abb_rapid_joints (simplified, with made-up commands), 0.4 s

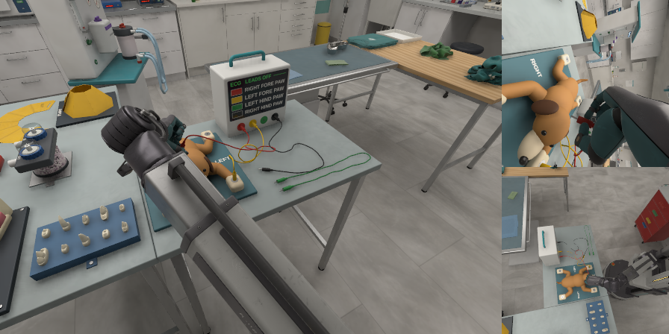R joints -46 115 93 -41 -82 -2, 566 333 1027, 32 -54 -78, 88 48 2, 0, tips 18 36 104, 19 58 104, 7 33 73, -8 29 66, -17 31 59. Torso joints 451. Base. Camera 37 170 1437, 74 -2 -67, -3 -100 0
MoveAbsJ [-45.9,114.7,93.0,-41.5,-81.5,-2.1], v10, fine, tool0;
g_MoveTo 0.0;
Set_thumb [18.2,36.3,104.0];
Set_index [19.1,58.3,104.5];
Set_middle [7.0,32.6,73.0];
Set_ring [-8.2,29.1,66.4];
Set_little [-17.1,31.0,58.7];
Set_torso [451.3];
Set_base [0.0,0.0,0.0];

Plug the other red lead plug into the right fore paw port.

MoveAbsJ [-47.8,113.9,91.1,-44.4,-82.0,-1.4], v30, fine, tool0;
Set_thumb [18.0,38.3,102.0];
Set_index [19.8,54.2,102.3];
Set_middle [7.0,33.4,77.7];
Set_ring [-8.2,29.7,68.9];
Set_little [-16.8,31.4,62.9];
Set_base [0.0,0.1,0.0];
